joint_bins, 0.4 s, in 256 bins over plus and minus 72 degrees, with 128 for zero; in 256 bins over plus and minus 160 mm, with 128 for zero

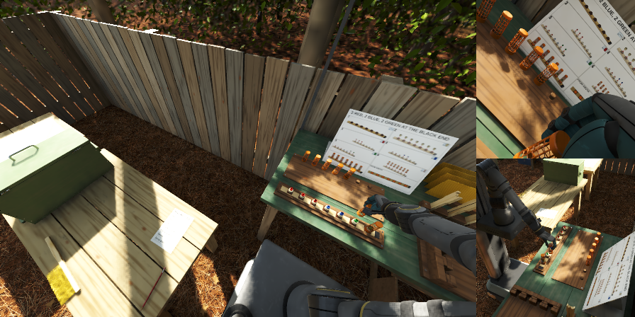R joints 65 20 46 126 26 4 -51, 471 -110 124, 4 0 -100, 100 -1 4, 17, tips 13 23 104, 20 53 106, 5 52 106. Torso joints 578. Base. Camera 5 198 725, 54 33 -77, 52 -86 0

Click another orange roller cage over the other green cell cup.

138 131 136 133 128 123 124 7 128 128 128 128 128 128 128 128 128 128 128 128 128
